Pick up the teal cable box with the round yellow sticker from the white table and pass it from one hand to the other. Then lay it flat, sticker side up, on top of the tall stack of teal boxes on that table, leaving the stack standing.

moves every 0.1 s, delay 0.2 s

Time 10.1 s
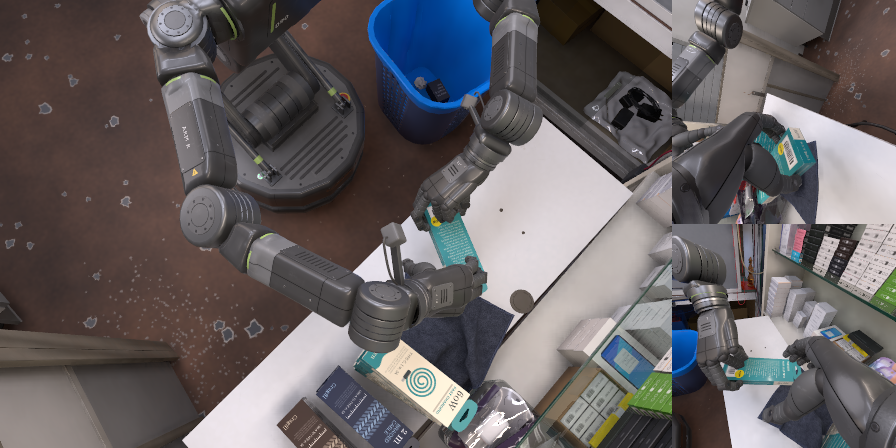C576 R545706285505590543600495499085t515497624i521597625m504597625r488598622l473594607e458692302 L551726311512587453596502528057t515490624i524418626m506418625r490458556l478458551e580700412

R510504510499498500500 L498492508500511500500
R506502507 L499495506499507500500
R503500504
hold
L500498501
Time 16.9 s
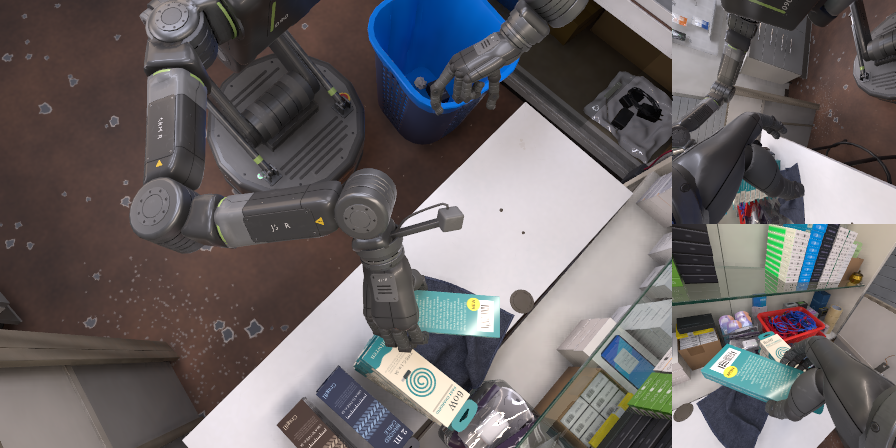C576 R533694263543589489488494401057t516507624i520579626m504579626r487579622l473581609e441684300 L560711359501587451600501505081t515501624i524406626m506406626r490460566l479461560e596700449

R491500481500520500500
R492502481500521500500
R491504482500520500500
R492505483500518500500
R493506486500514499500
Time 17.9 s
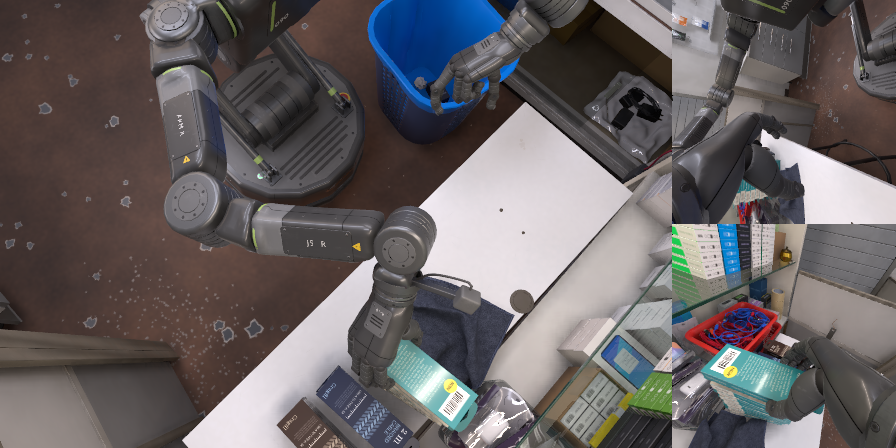C576 R525699246532589468436496423057t516507624i520579626m504579626r487579622l473581609e453682302 L560711359501587451600501505081t515501624i524406626m506406626r490460566l479461560e595700449

hold
R500506499499499502500t498512500i501493499
R500513498498498503500
R500515499499498503500e500505499
R500511500e499502499
Rt501513499i500495499
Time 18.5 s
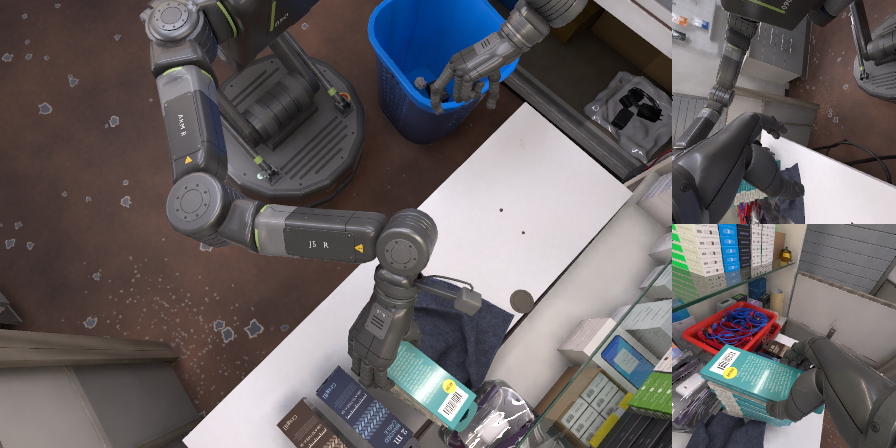C576 R525701246530589467437493423057t514507624i521578625m504579626r487579622l473581609e454684302 L560711359501587451600501505081t515501624i524406626m506406626r490460566l479461560e595700449

R499500501
hold
hold
hold
Rt500506500i500497500m500498500r500499500
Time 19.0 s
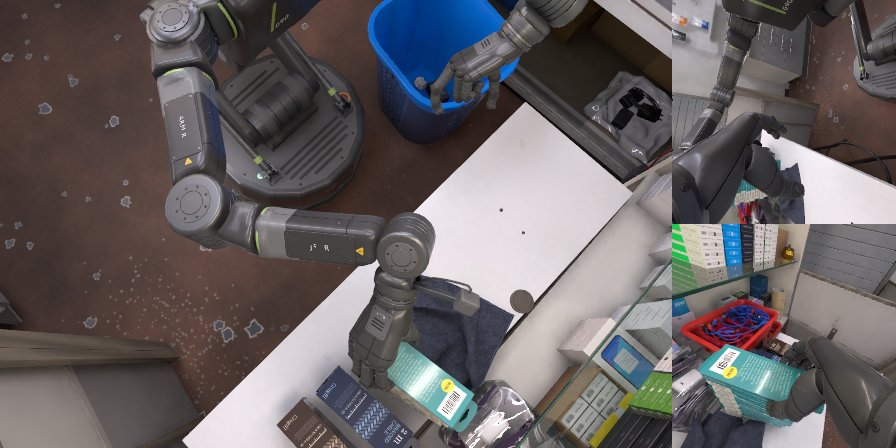C576 R525705246530590468438492422057t515507624i521579625m504579626r488579622l473581609e453684302 L560711359501587451600501505081t515501624i524406626m506406626r490460566l479461560e596700449

Rt499500500i500499500m500499500r500500501
Rt500499500i500501500m500501500r500501500l500501500
Rt500499500i500502500m500502500r500502500l500502500
Rt500499500i500503500m500503500r500503499l500503500
Rt500498500i500503500m500503500r500503500l500504500
Rt500493500i500510500m500511500r500511500l500510498
Rt500492500i500512500m500512500r500513500l500511498
Rt500495500
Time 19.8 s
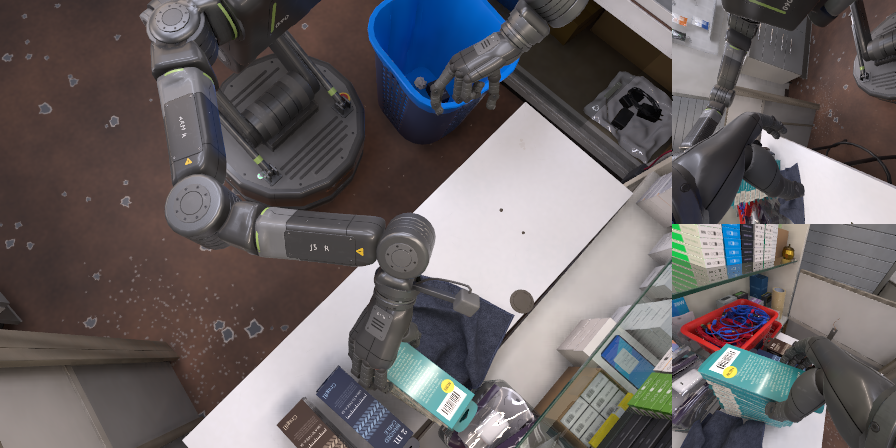C576 R525705246530590468438492422064t515504624i521583625m504583626r487583622l473586609e453684302 L560711359501587451600501505081t515501624i524406626m506406626r490460566l479461560e596700449

Rt500500501
Rt500502500
hold
R498494502
R496486503
R491475503499500500500
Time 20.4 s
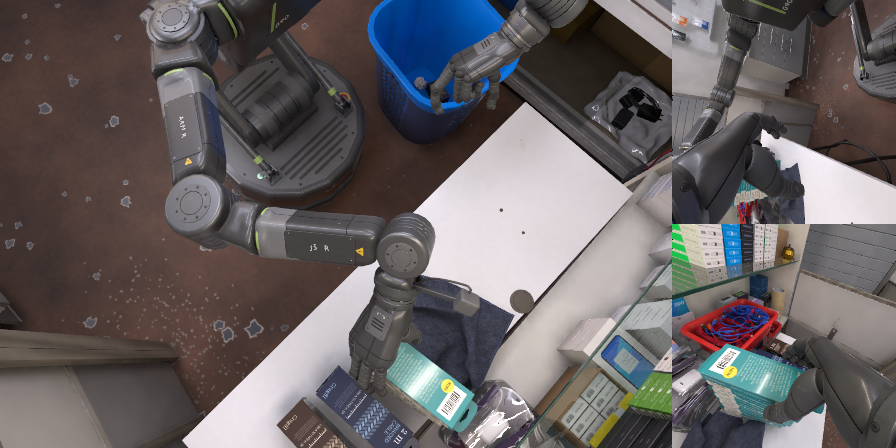C576 R525705246530590467438492422080t515499624i521594625m504594626r487595622l473594607e453684302 L560711359501587451600501505081t515501624i524406626m506406626r490460566l479461560e596700449

R485467503499500499500
R478461502498500498500
R472459501498500498500
R469462499498500498500
R468466497498500497500e475488500
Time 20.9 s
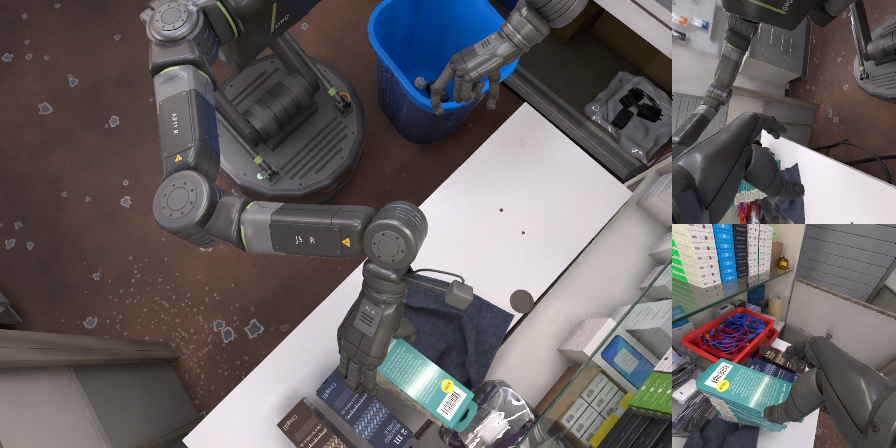C576 R520692247531589466437492422080t515499624i521594625m504594626r487595622l473594607e449680301 L560711359501587451600501505081t515501624i524406626m506406626r490460566l479461560e596700449

R471472497498500497500
R474477497498500497500
R483485499
R492492499
hold
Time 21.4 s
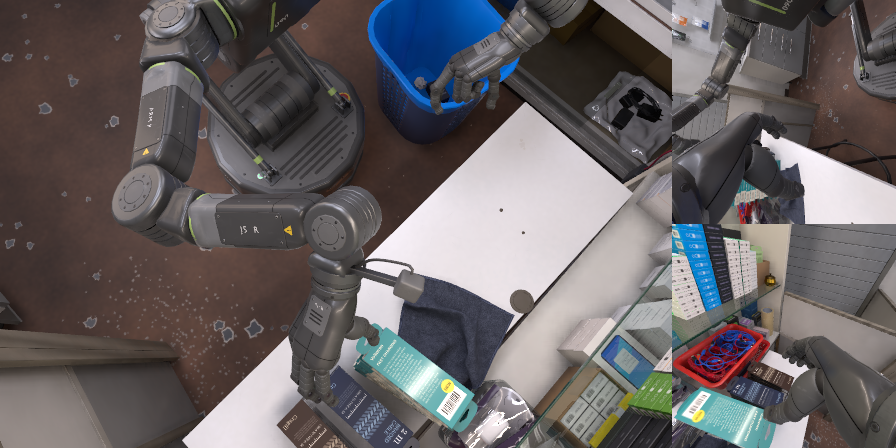C576 R505676245535586463437492423080t515499624i521594625m504594626r487595622l473594607e437675301 L560711359501587451600501505081t515501624i524406626m506406626r490460566l479461560e596700449

hold
hold
hold
hold
hold
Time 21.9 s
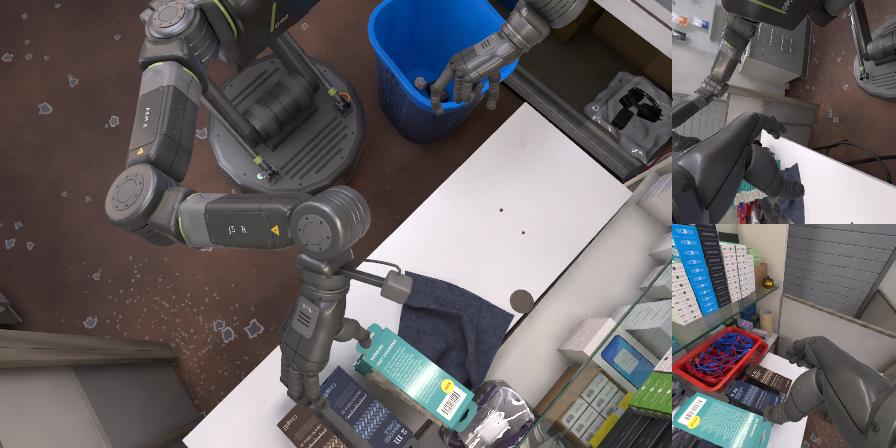C576 R503675244535586463437492423080t515499624i521594625m504594626r487595622l473594607e436674302 L560711359501587451600501505081t515501624i524406626m506406626r490460566l479461560e596700449

hold
hold
hold
hold
hold
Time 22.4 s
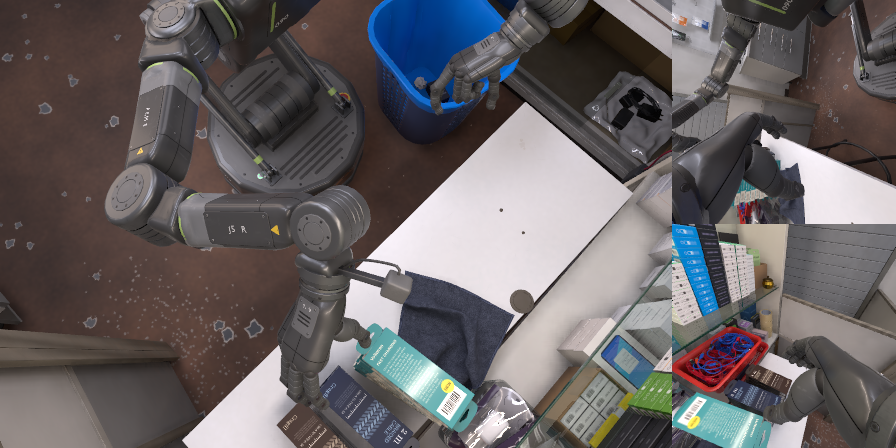C576 R503675244535586463437492423080t515499624i521594625m504594626r487595622l473594607e436674302 L560711359501587451600501505081t515501624i524406626m506406626r490460566l479461560e596700449

done
